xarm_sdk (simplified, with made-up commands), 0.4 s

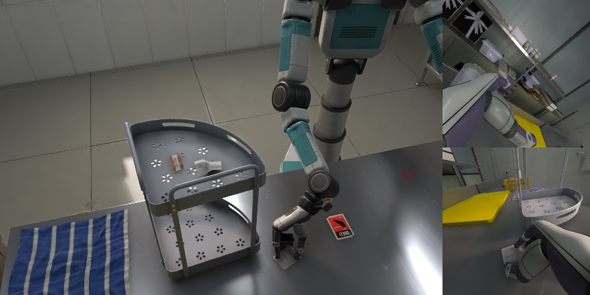R 707 -250 14, 70 1 -72, 2 -100 0, 18, tips 16 22 122, 15 73 123, 6 36 87, -8 31 78, -18 32 71. L 579 169 518, 45 -89 -8, -89 -45 6, 93, tips 15 10 122, 21 -103 119, 4 -105 123, -13 -106 119, -28 -101 98. Camera 1268 -380 1003, -70 -5 -71, -5 100 -3
right.set_servo_cartesian([707.4, -249.9, 13.9, -179.9, -44.3, 1.1])
right.set_gripper_position(163)
right.move_thumb(16.2, 21.9, 122.4)
right.move_index(15.2, 73.2, 123.1)
right.move_middle(6.1, 36.3, 87.2)
right.move_ring(-8.4, 31.4, 78.4)
right.move_little(-18.4, 32.2, 70.6)
left.set_servo_cartesian([579.2, 168.7, 517.7, 143.0, -84.2, -26.2])
left.set_gripper_position(850)
left.move_thumb(15.0, 9.7, 122.0)
left.move_index(21.3, -103.4, 119.1)
left.move_middle(4.0, -104.9, 122.9)
left.move_ring(-12.6, -105.6, 119.4)
left.move_little(-28.4, -101.5, 98.4)

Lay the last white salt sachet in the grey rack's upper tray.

right.set_servo_cartesian([706.7, -249.6, 10.3, -179.9, -44.2, 1.0])
right.set_gripper_position(128)
right.move_thumb(14.8, 26.1, 122.4)
right.move_index(15.3, 69.2, 123.1)
right.move_middle(6.8, 36.7, 86.7)
right.move_ring(-9.3, 31.6, 78.1)
right.move_little(-18.1, 32.4, 71.1)
left.set_servo_cartesian([580.2, 168.7, 517.4, 143.2, -84.3, -26.3])
